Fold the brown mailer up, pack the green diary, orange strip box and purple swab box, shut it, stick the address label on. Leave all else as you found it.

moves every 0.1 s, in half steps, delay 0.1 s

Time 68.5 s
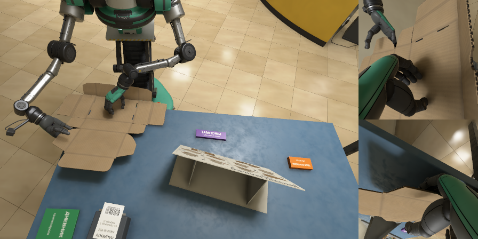C559 R387695341594497467500600491060t515509624i521584625m504584625r487585622l473588609e363668443 L427710390506596473590506543036t512480623i521429624m504428624r487425622l472423609e515676459

R501488518464494498500 Lt503495500i500500501m500499500
R503490519464494498500 Lt503496501i500498501m500498501
R503490520464494498500 Lt503497501
R503490520464494498500l498498500e489530537 Lt503498500i500497500
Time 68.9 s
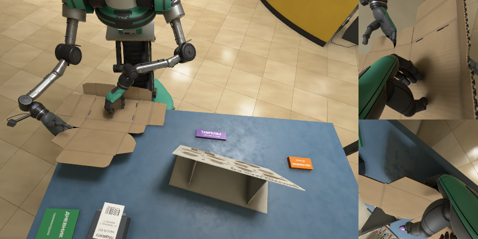C559 R387692346596489474501593464060t515509624i521584625m504585625r488586622l473587609e364677451 L427710390506596474590506543036t512480624i521430625m504427625r487425622l472423609e515676459

R503490519463494500500l498498500e484526534 Lt503499500
R504488521465492501500r500498500
R505486524464490503500l499500500 Lt503499501i500498500
R507484526465488505500l500501500 Lt503501501i500498500m500499500
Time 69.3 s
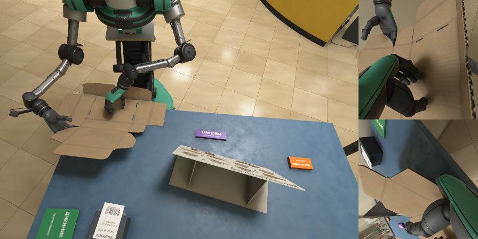C559 R387689351597483482503580441061t515509624i521585625m504586625r488586622l472585609e363682457 L427710390506596474590506543038t512480623i521428625m504427625r487425622l472423609e515676459

R507482526465486507500i500498500m500498500l501502500 Lt504501501
R508486523472488506500r500498499 Lt505501502
Rm499497500
Lt506500502
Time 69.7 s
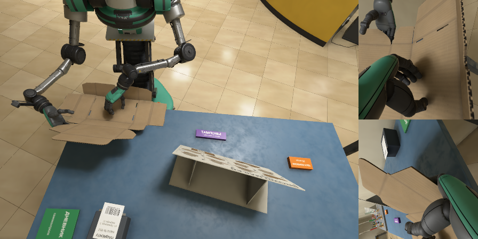C559 R389686356599486494505565424061t515509624i521585625m504585625r488584621l472587609e363684460 L427710390506596473590506543040t512481624i521426625m504426625r487425622l472423609e515676459

Ri499497500
R501502498500500500500 L501502498500500500500t507501501
Rm500498499r500500501
Ri500498500r500501501 Lt506501501
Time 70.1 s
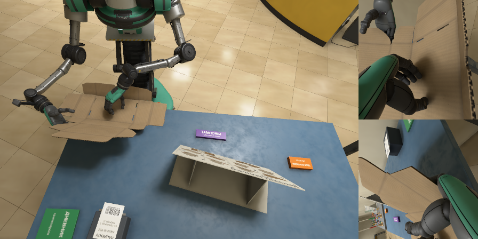C559 R389686356599486494505565424060t515509624i521584625m503583625r488583621l472587609e363684460 L427709390507596474590505543040t516481625i521426625m504426625r487425622l472423609e514675458

Rm501501500 Li500499501
hold
R502498501497498501500 L502514501
R504494510487494506500 L503524503501500503500t503499500
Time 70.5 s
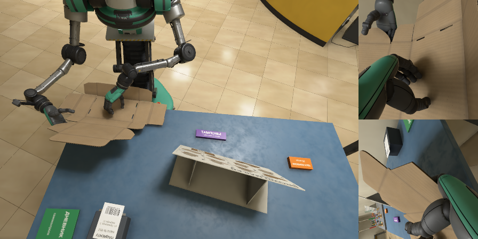C559 R389686356599486494505565424060t515509624i521584625m504584625r488585622l472587609e363684460 L427709389506596473590506543041t516481625i521426626m504426625r487425622l472423609e514675458

R506488522477492508500 L506532507502500505500t502499499
R507484526473490508500 L507532505
R509486525470490510500
R508488527469490513500e483510526
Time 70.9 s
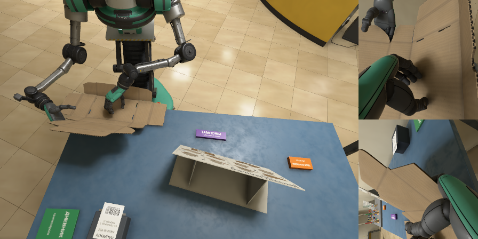C559 R389683361600490500506554416061t515509624i521585625m504585625r488585622l472587609e363685463 L427709390505596473590507542040t513480624i521425626m504426625r487425622l472423609e515676459

R509490532468490515500i500497500e478512532 Lt507500501
R509492536465492516500e488514534
R508494538465494516500m499499500 Lt508501501
R508494538465496516500
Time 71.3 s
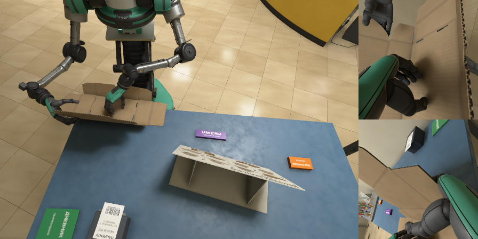C559 R391682369600504507506530405061t515509624i521585625m504585625r488585622l472587609e360689471 L427710390505596473590507543039t512480624i521425626m504426625r487425622l472423609e515676459

R508496538465496516500i500497500 Lt509501502
R508500538465496516500
R508504538464496514500 Lt510502502
R510510539463498511500i499497500e495512550 Lt511502501
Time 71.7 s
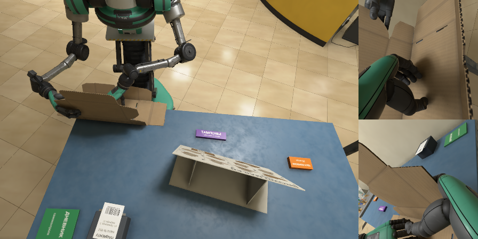C559 R392682377598517506505505400060t515509624i522585625m503584625r488585622l472587609e362692480 L427710390505596473590507542039t512480624i521425626m504426625r487425622l472423609e515676459

R510512539465500512500e492512551
R511512537468500511500m501500500e501510546 Lt512502501
R510510530473498508500e503506536
R508506516485498505500e499502519 Lt513502500
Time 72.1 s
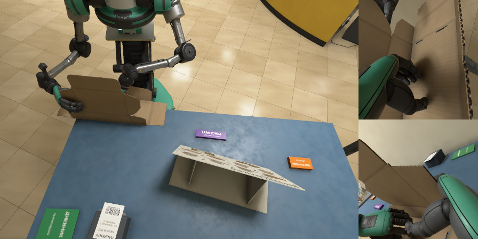C559 R392684385597524500505481402060t515509624i521584625m504584625r488585622l472587609e361694490 L427710390505596473590507542040t513480625i521425626m504426625r487425622l472423609e515676459

hold
R506502496503498503500
R503500488509498504500 Lt513502501
R495496476523500503500 Lt513502501
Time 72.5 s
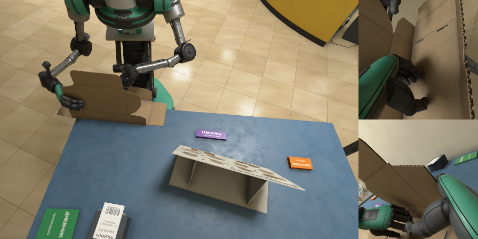C559 R392684386597525500506478403060t515509624i521584625m504584625r488585622l472587609e360694490 L427710390505596473590507542040t514481624i521425626m504426625r487425622l472423609e515676459

R486494464533502503500 Lt513502501
R479492457539504505500
R472494456540504503500i500498500 Lt513503501
R462498455542504504500
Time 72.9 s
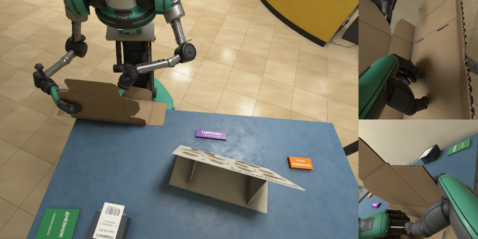C559 R390683381597526504505498400060t515509624i521584625m504584625r488585622l472587609e355691484 L428710390505596473590507542039t514479624i521425626m504426625r487425622l472423609e515676459

R452502453543506505500 Lt513504501
R432510449547508506500
R420520446546508508500 Lt514504501
R421524449537508509500i500499500
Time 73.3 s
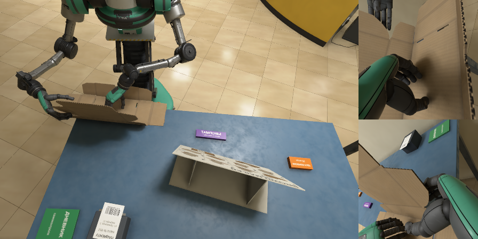C559 R377684370596526509500534406060t515509624i521583625m504584625r488585622l472587609e345681468 L427710390505596473590507542039t514480624i521425626m504426625r487425622l472423609e515676459

R436526455523506512500
R460526465501502513500i500501500 Lt514504501
R479526472481498514500
R492530477471494514500i500502500
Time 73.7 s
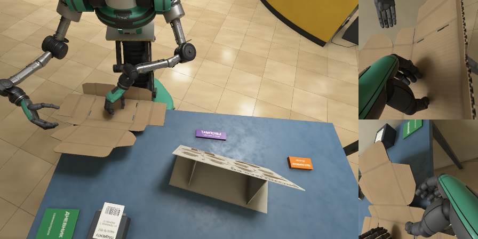C559 R366689361594532510494544410059t515509624i521583625m504584625r488585622l472587609e343674460 L427709390505596473590507542040t515480625i521425626m504426625r487425622l472423609e515675459

R496530479466494514500 Lt514505500
R496530479464494514500
R495530481464494514500
R497530480464494514500
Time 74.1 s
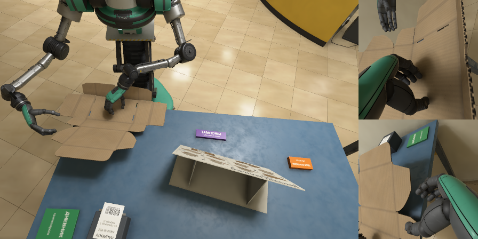C559 R364696357590543505496519402060t515509624i521584625m504584625r488585622l472587609e345675459 L427710389505596473590507542040t515480624i521425626m504426625r487425622l472423609e515676459

R497530480466496514500
R497530481466496514500
R498528484469494513500
R497516490482496508500 Lt514505501
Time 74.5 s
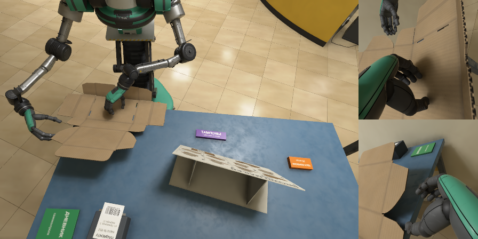C559 R363702353585553496500494400060t515509624i521584625m504584625r488585622l472587609e348676457 L427710389505596473590507542040t515480624i521425626m504426625r487425622l472423609e515676459

hold
hold
R501502498
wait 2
R500504496
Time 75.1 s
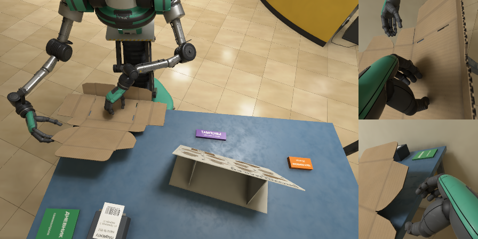C559 R363703352584554495501489401060t515509624i521584625m504584625r488585622l472587609e348676457 L427709389505596473590507542040t515480624i521425626m504426625r487425622l472423609e515676459

hold
Lt513506501
hold
hold
R522510498
